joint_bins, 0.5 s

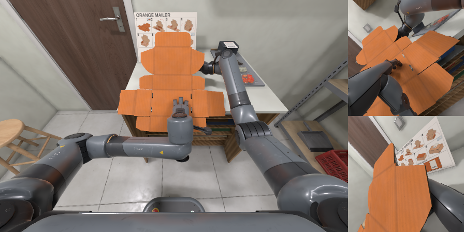R joints 52 16 2 62 80 -70 22, 733 -50 892, -24 92 -30, 97 25 -2, 96, tips 16 -11 122, 29 106 124, 6 109 124, -18 108 121. L joints 46 31 -72 126 0 -99 86, 472 -42 788, 27 -3 -96, -96 2 -27, 96, tips 17 37 106, 32 -133 104, 6 -138 100, -21 -133 102. Torso joints 477. Base. Head 0 50. Camera 125 0 1228, 64 0 -76, 0 -100 0

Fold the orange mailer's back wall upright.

111 128 121 158 116 130 139 255 129 126 128 128 128 128 128 128 128 128 128 128 128 121 147 125 162 118 117 255 128 128 128 128 130 129 128 134 132 128 130 129 128 128 128 128 128 128
